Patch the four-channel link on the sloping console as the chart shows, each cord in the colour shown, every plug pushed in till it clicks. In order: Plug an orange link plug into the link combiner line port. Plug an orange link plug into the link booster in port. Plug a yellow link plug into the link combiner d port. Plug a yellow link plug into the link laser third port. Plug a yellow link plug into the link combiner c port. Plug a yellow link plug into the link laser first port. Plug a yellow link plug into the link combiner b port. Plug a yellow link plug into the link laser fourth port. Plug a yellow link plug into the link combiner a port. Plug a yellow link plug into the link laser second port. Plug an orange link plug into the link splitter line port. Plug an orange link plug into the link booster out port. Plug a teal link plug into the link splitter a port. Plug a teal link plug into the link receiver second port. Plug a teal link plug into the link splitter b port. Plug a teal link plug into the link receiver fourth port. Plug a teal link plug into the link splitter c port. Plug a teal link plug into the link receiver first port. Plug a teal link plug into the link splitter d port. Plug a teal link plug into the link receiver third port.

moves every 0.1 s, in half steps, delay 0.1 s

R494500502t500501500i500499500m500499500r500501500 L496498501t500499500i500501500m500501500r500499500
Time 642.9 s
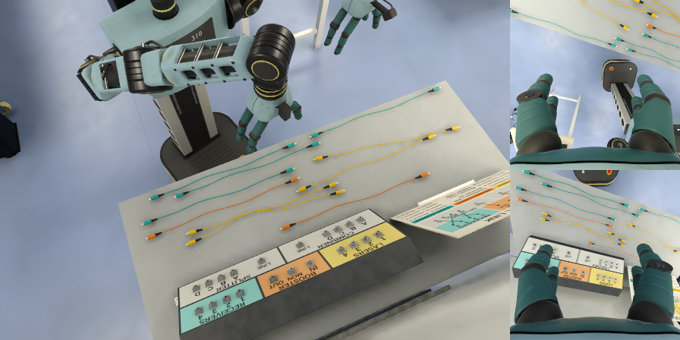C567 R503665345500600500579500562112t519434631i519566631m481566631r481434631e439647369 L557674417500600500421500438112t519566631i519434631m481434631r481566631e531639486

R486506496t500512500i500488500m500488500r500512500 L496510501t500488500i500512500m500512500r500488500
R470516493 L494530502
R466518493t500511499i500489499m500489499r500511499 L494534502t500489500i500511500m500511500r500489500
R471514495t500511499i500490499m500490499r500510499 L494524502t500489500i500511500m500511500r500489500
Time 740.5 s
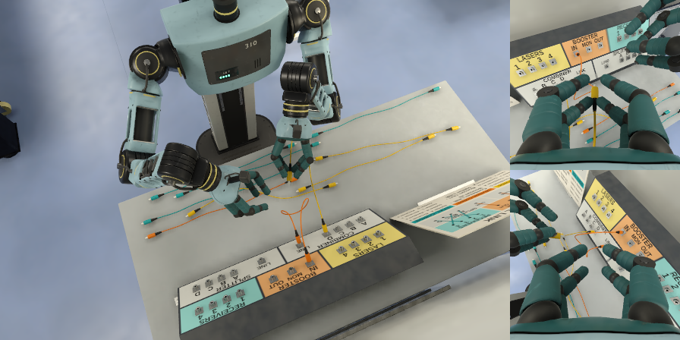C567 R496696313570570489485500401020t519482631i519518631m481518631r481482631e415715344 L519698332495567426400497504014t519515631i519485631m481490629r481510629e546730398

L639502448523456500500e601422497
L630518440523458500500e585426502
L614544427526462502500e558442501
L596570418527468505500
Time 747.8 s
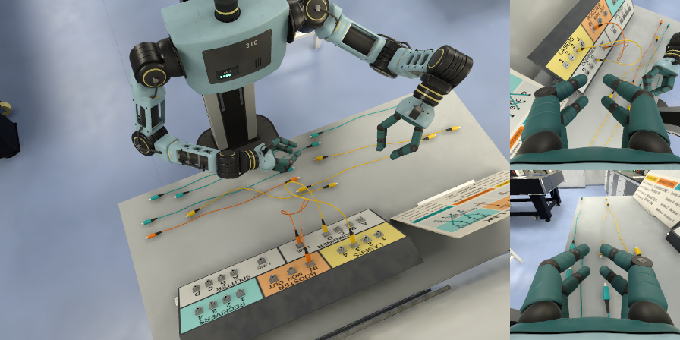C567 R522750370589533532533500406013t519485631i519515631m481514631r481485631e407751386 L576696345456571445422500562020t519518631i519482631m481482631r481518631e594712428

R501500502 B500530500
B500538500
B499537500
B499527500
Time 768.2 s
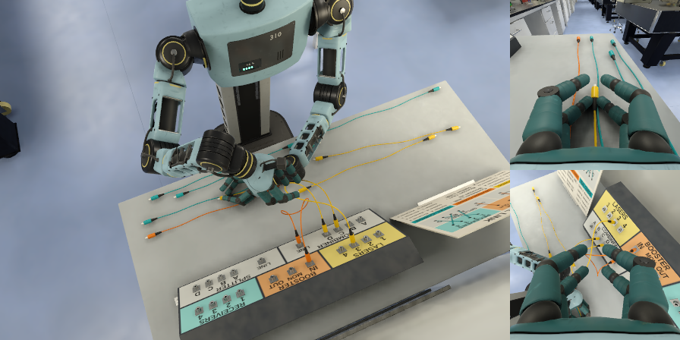C567 R514696320570571490486500401019t519482631i519518631m481518631r481482631e430713350 L470764341409532475474500597014t519515631i519485631m481490630r481510630e555747422

Lm498507496r499492496
Lm498507497r498493496
Lm498506497r498494497
Lm497506497r498494497
Lm497505498r498494498
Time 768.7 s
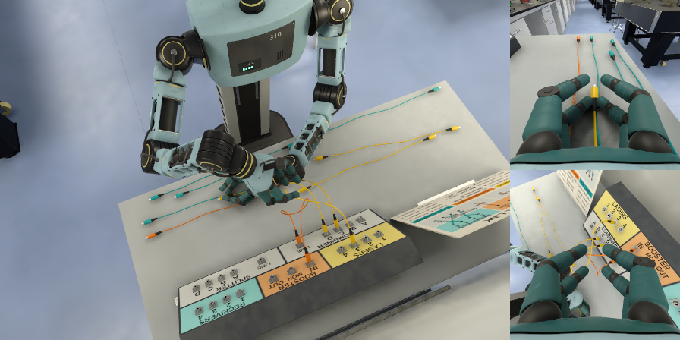C567 R514696320570571490486500401019t519482631i519518631m481518631r481482631e430713350 L470764341409532476474500597014t519515631i519485631m481490630r481510630e555747422

Lm497505498r497495498
Lm497504499r497495498
Lm497504499r497496498
Lm497503499r497496498
Lm497503499r497496499
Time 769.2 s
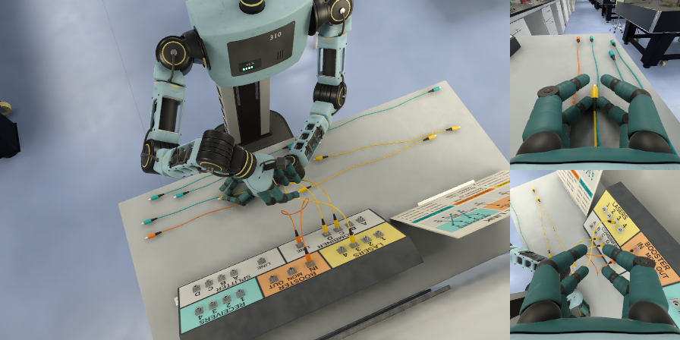C567 R514696320570571490486500401019t519482631i519518631m481518631r481482631e430713350 L470764341409532476474500597014t519515631i519485631m481489630r481510630e555747422

L503492501m497502499r498497499
L501472502m497502499r498497499
L498446518499498498500m496503499r498496498
L493420547499496498500m496505498r498495498
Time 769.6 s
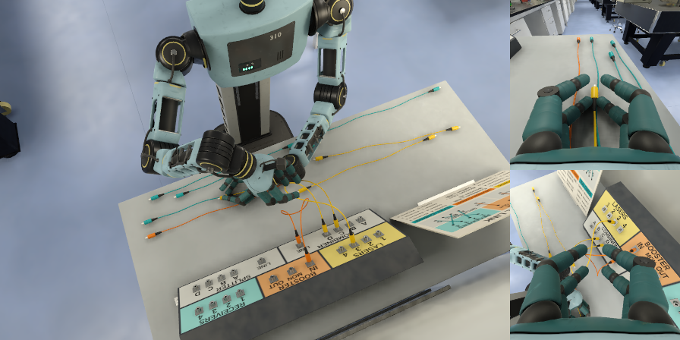C567 R514696320570571490486500401019t519482631i519518631m481518631r481482631e431713350 L470762340409533476474500597014t519515631i519485631m481489630r481510630e556747422

L501396565502488495500m496505498r498494498
L521372567504476492500m496506498r498494498
L544356555507466489500m496506498r498494498
L559348543508460487500m496506498r498494498e525494500
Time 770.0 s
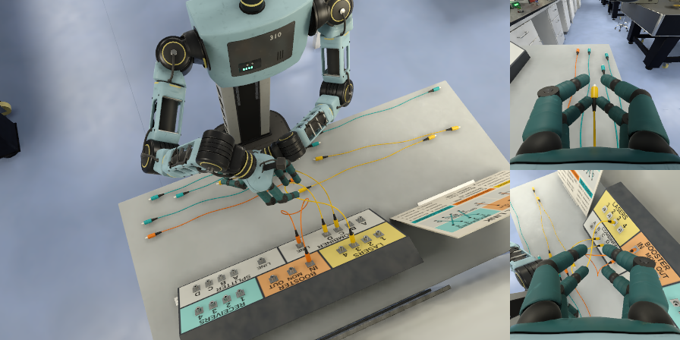C567 R514696320570571490486500401019t519482631i519518631m481518631r481482631e430713350 L472745349412537468466500594014t519515631i519485631m481489630r481509630e561748425

L571348533508456487500
L579350526510454486500
L592358515512448485500
L609372504514444487500
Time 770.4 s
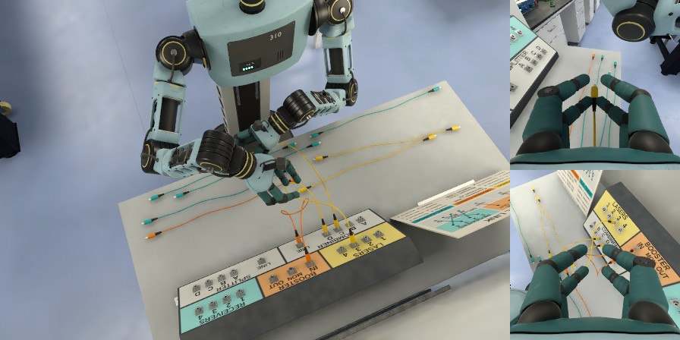C567 R514696320570571490486500401019t519482631i519518631m481518631r481482631e430713350 L483721354425545451445499583014t519515631i519485631m481489630r481509630e565746424

L624390491517440488500
L637410480518436490500
L645428471519434489500
L652446462520434491500e556428453
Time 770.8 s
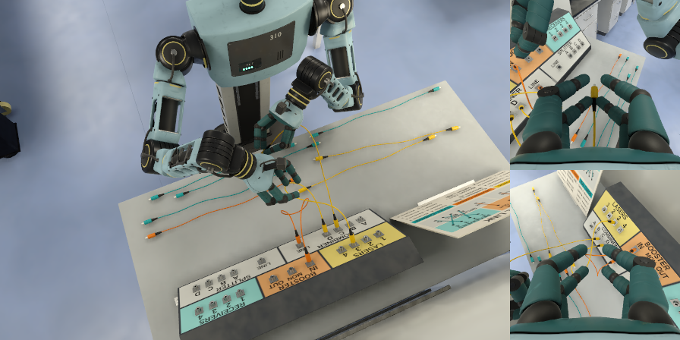C567 R514696320570571490486500401019t519482631i519518631m481518631r481482631e430713350 L500706352444553436424497564014t519515631i519485631m481489630r481509630e566739413

L654460455520434491500e594412465
L656470450521434493500e621394482
L659478445521434493500e624386497
L658484443523434492500e608386507
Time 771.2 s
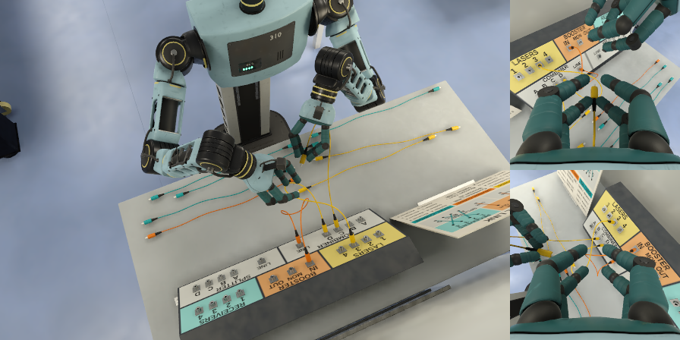C567 R514696320570571490486500401019t519482631i519518631m481518631r481482631e430713350 L528699344476565428404496528014t519515631i519485631m481489630r481509630e578726407

L656494437523434494500e582400510
L652504431524436496500e547424503
L638526422527440497500e516450492
L618554413527448499500e491470480
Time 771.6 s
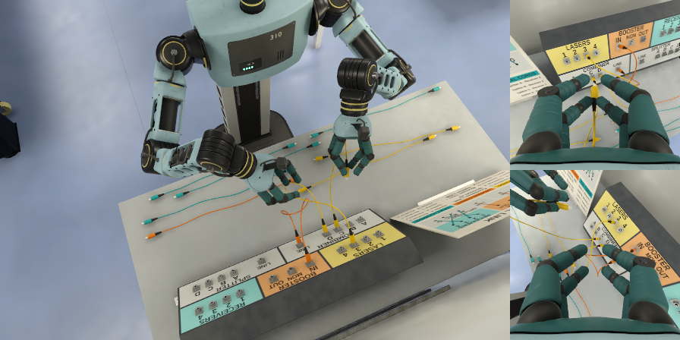C567 R514696320570571490486500401019t519482631i519518631m481518631r481482631e430713350 L554698333503575434400497492014t519515631i519485631m481489630r481509630e593709408

L591582409528456501500e473484471
L565602408528466503500e461492467
L542602420524474502500
L526586436518482502500
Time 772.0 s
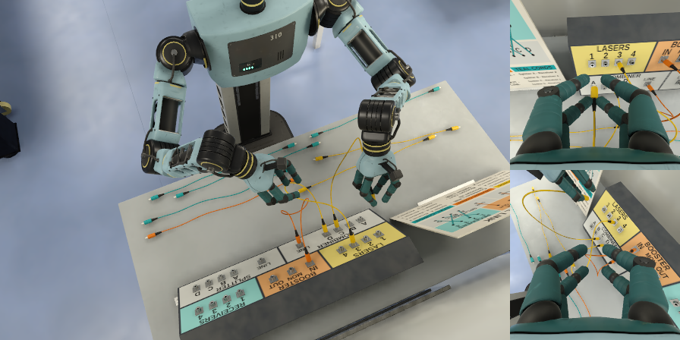C567 R514696320570571490486500401019t519482631i519518631m481518631r481482631e430713350 L568709320515584448405499470014t519515631i519485631m481489630r481509630e591705404

L513560459511490502500
L505532479
L500514494
hold
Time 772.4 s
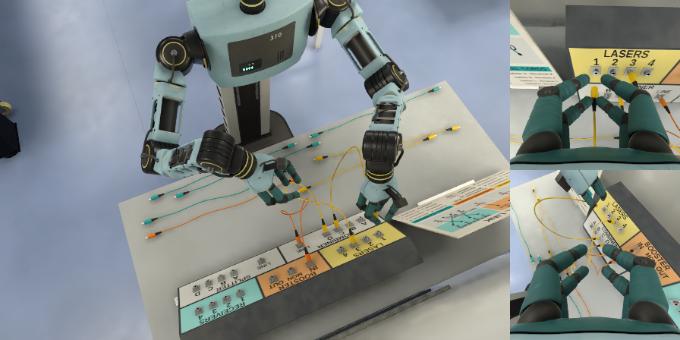C567 R514696320570571490486500401019t519482631i519518631m481518631r481482631e430713350 L572721311518588457408500462014t519515631i519485631m481489630r481509630e585705400

hold
hold
hold
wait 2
L497498503
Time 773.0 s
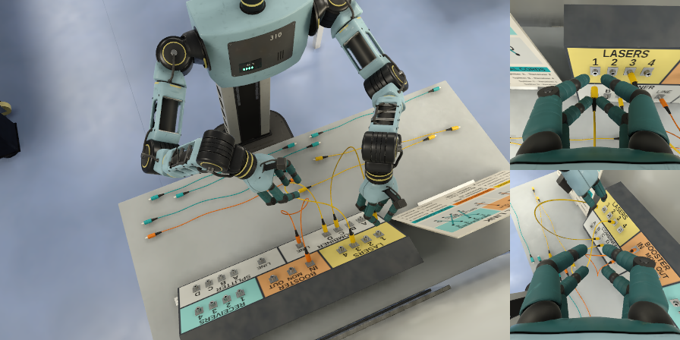C567 R514696320570571490486500401019t519482631i519518631m481518631r481482631e430713350 L572721311518588457407500462014t519515631i519485631m481489630r481509630e585705400

hold
hold
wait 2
L502506495
L506512487
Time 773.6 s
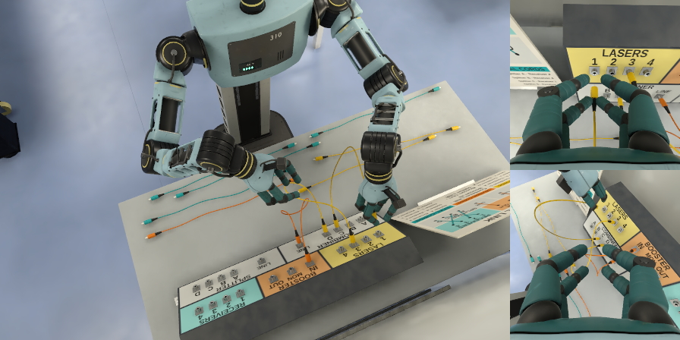C567 R514696320570571490486500401019t519482631i519518631m481518631r481482631e430713350 L572721311518588457407500462014t519515631i519485631m481489630r481509630e585705400

L509516482
L510518480501502502500
L509516482
L507514485
